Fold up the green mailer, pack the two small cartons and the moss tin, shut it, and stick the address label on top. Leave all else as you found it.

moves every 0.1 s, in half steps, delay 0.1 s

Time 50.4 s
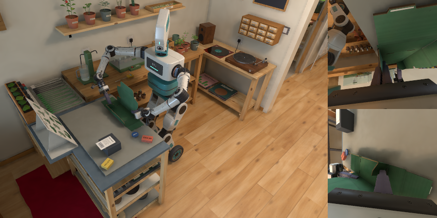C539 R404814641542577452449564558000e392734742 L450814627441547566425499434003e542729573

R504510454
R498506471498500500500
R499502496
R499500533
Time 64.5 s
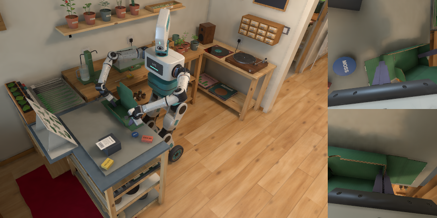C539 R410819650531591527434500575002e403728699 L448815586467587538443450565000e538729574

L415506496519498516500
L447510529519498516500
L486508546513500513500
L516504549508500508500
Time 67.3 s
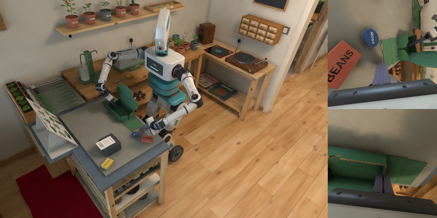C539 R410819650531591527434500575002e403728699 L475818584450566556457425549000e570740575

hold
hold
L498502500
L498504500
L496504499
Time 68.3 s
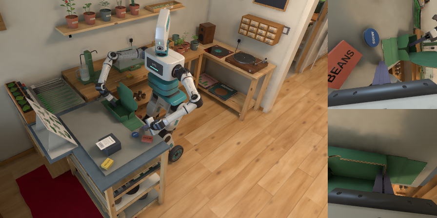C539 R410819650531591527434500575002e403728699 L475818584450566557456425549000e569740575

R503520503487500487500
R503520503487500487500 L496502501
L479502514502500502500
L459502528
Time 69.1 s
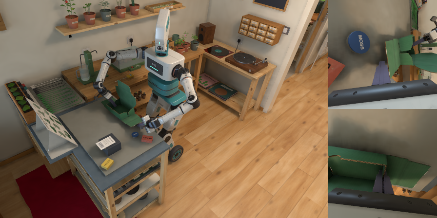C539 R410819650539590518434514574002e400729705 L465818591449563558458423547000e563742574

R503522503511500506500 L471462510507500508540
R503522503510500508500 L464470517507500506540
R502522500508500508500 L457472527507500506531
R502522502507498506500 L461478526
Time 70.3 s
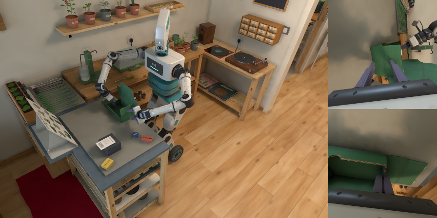C539 R410819650532591527434500575002e403728699 L446804606445556562463417542052e552739573

L482502518492500492500
L484504515487500487500
L487506512480500481500
L492510508474500478496
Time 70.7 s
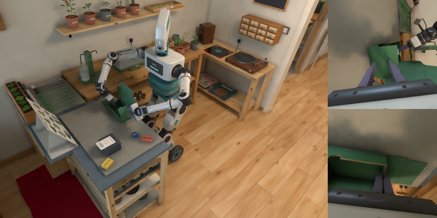C539 R410819650532591527434501575002e403728699 L443804610449563558458422547047e547735573

L495510505473502476500
L498512502473502474500
L498516502473500476500
L498518502471500475500
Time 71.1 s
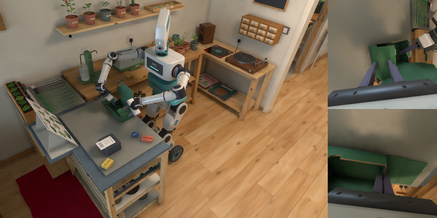C539 R410819650532591527434500575002e403728699 L442805611463583542445444562043e533719576

L498518500471500473500
L498518500473500474500e435464535
L498518500474500478500e439478534
L498516498476500480500e448484532
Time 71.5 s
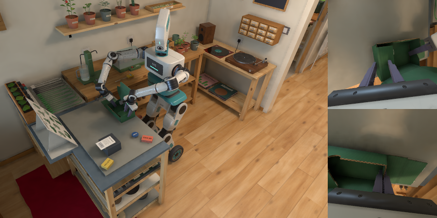C539 R410819650532591527434500575002e403728699 L441808612479595524437468571043e520710584

L501510496485500486500
hold
hold
R502516502502500500511
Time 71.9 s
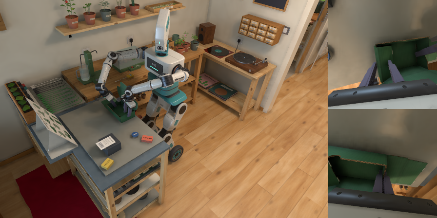C539 R410819650532591527434501575002e403728699 L441809612486598516435479573043e516709586

R502510502 L501508496498500498497
L504518493488500489500
L508528490476500478500e451508528
R501510506500498498500 L511532488471500473500e441516534
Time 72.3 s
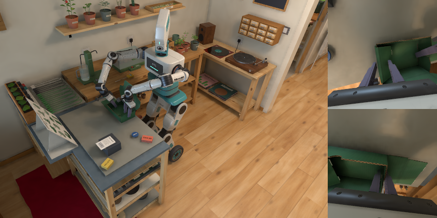C539 R410819649531591527434500576013e403728699 L441810611489599513435483574043e513708588

L511534486475500476500e445516535
L509524488483500484500e466512523
L508516490492498492492
hold
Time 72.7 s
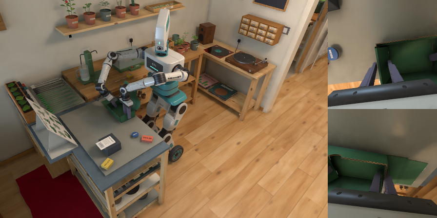C539 R410819650532591526434501575013e403728699 L442814610503600496434505575041e503711594

L510510490498500498492
hold
L508508490497500495492
hold
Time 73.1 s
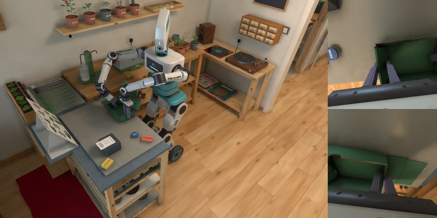C539 R410819650532591527434501575013e403728699 L442815610503600496434504575029e503711594

L508510492497498495492
L508518492
L508528492
L508538493497500495492
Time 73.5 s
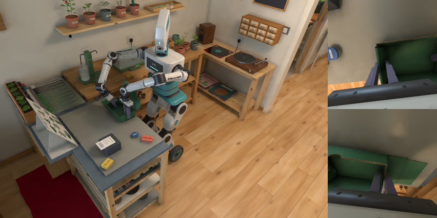C539 R410819650532591527434501575013e403728699 L442815610503600497434504575023e503711593

R499510504 L508544493e488530499
L508546493e488530499
R500510502502500498495 L508544493e487522503
L505528495497498493492e489512506
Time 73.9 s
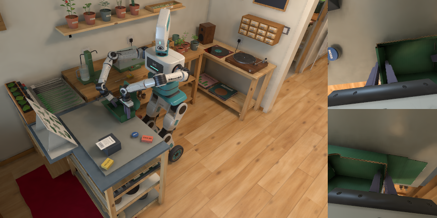C539 R411819650532591527434501575013e403728699 L443816610502600496434504575020e504713592

R500510502502500500494 L507510495495498493500e490502508
L507506497e490502508
R500510502500500500497 L505506497
L505506497495500495492
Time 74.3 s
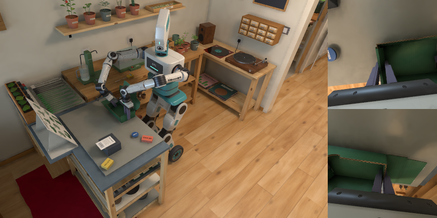C539 R410819650531591528434500575006e403728699 L443817610503600497434504575019e504714592

hold
hold
R500510502500500500497
L502506498497498495493
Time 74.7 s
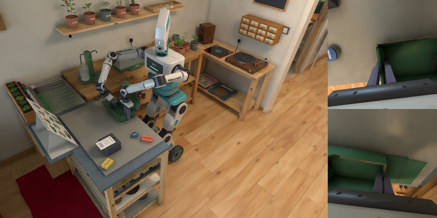C539 R410819650531591527434500575002e403728699 L443817609503600496434505575016e504714592

hold
L502504500497500495495
hold
hold
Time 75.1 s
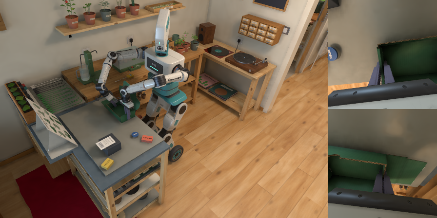C539 R410819650531591527434500575002e403728699 L443817609504600496434505575011e504714592

R500510500502500498520
L500506502497500497496
hold
hold
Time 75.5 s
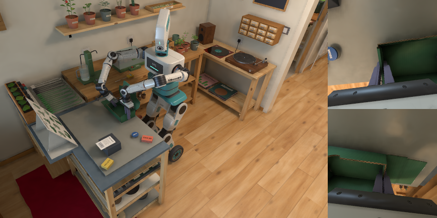C539 R410819650531591527434500575002e403728699 L443817609503600496434505575010e504714592

R501510504
hold
R499508504498500502500
R498506502491500512500
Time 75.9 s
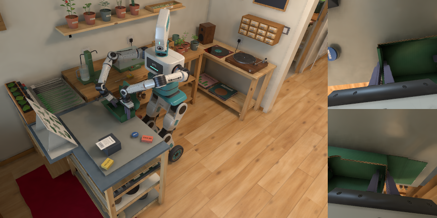C539 R410819650531591527434500575022e403728700 L443817609503600497434504575010e504714592

R496500501483500523500
R492492500475500531500
R493484496470500534500e482450564
R497484495473500529500e486466554
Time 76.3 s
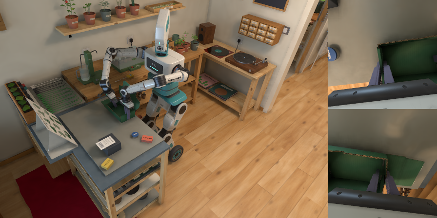C539 R409819650516597515434499575022e400719707 L443817609503600497434504575010e504714592

R497488495479500520497e492478537
R498494498490500510500e496490520
R500498500
hold
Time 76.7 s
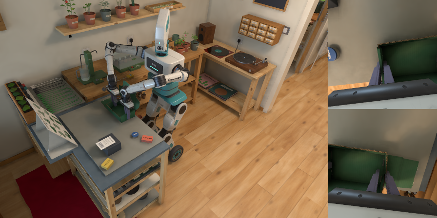C539 R409816649500600499434501575022e398714715 L443817609503600497434504575010e504714592

R498502500500500500497
hold
R500502500500500500497
hold
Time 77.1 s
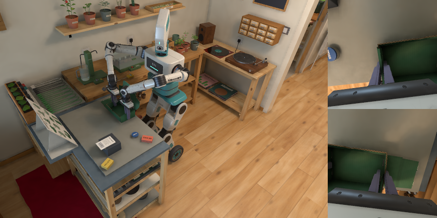C539 R409816649500600499434501575016e398714715 L443817609503600497434504575010e504714592

R500500500500500500497
hold
R500500500500500500497
hold
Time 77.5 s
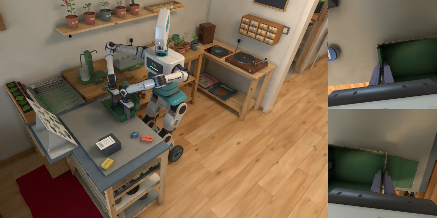C539 R409816649500600499434500575004e398714715 L443817609503600497434504575010e504714592

R500502500500500500497
hold
hold
hold
L502504498495500495510
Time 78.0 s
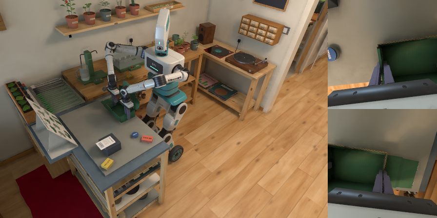C539 R409816649500600499434500575002e398714715 L443817609503600497434504575010e504714592

R500502500500500500506
hold
hold
hold
hold
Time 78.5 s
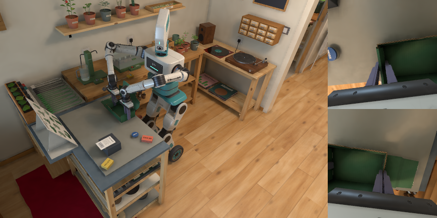C539 R409816649499600500434500575002e398714715 L443818610504600495434506575020e503714593

hold
hold
R500504500 L500498498
R500512500 L496490499
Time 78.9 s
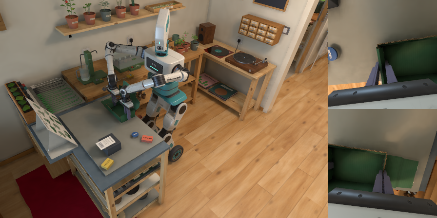C539 R409816649499600500434500575002e398714715 L443818609505600495434507575020e502714593

R500520500 L494486499
R498528502 L494490499
R498534502500500498506
R502534500
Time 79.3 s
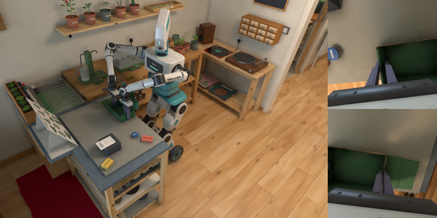C539 R409818649500600500434500575003e398715715 L442815610505600495434507575020e502713594

R502532500
hold
hold
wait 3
L502502498500500500492
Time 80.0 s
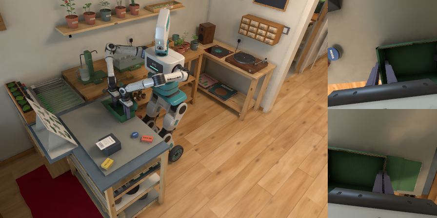C539 R409820649500600499434500575003e398717714 L442815610505600495434507575020e502713594

L505502497
hold
L501504496
L500512498500500498494
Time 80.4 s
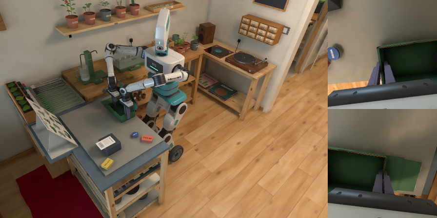C539 R409820649500600499434500575003e398717714 L443815609504600495434507575014e503713593

L500522498
L498530500
L498538500498500498500
L500536500498500498496
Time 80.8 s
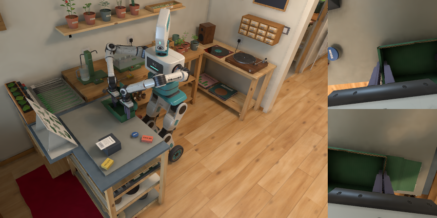C539 R409820649500600499434500575003e398717714 L443817609503600496434505575011e503714592

L502528500497500495492
L502514500
L502504500495500493497
L502502500
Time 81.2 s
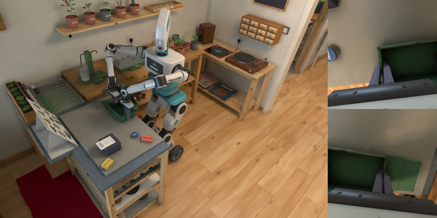C539 R409820649500600499434500575003e398717714 L443818609501600497434503575009e504714591

L502502500493500492497
R500516502502500500500 L502506500493500492497
L502506500493500492497
hold
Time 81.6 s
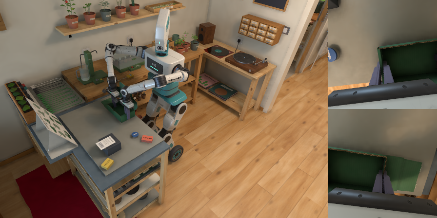C539 R409820649500600499434501575003e398717714 L443817609502600497434503575009e504714591

hold
L502506500495500493521
hold
hold
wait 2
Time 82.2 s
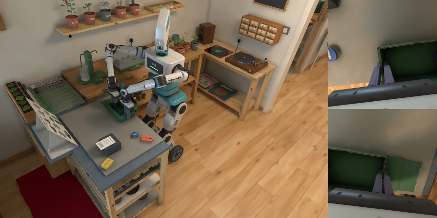C539 R409820649500600499434501575003e398717714 L443817609502600497434504575021e504714592

hold
hold
hold
hold
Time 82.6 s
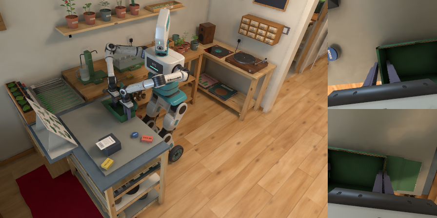C539 R409820649500600499434500575003e398717714 L443818609504600495434507575030e503714593

hold
L500502498
hold
hold
hold
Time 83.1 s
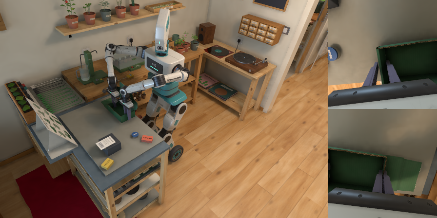C539 R409820649500600499434500575003e398717714 L443818609505600495434507575030e503714593

R500512502500500500490 L500494498
R500506502 L500488498
R500502502 L498490500
R500496502 L498496500
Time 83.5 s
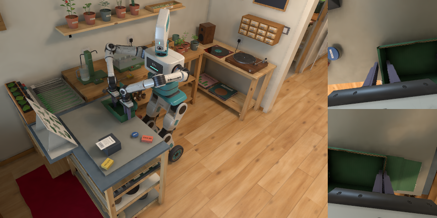C539 R409820649500600499434500575003e398717714 L443816609505600495434507575030e503713593

hold
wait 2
L500500500500500500470
hold
hold
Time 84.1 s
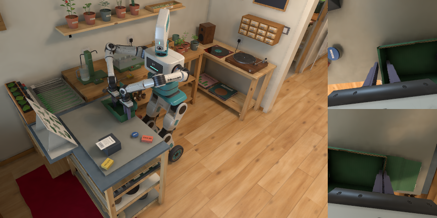C539 R409820649499600500434500575002e398716714 L443816609505600495434507575030e503713593

hold
L500502498
hold
L505510497
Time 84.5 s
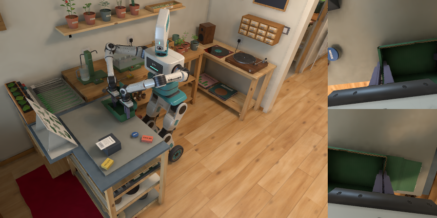C539 R409820649500600498434502575002e397717715 L443815609503600497434504575009e504713592

L505520497
L505528497
L505534497
L505538497
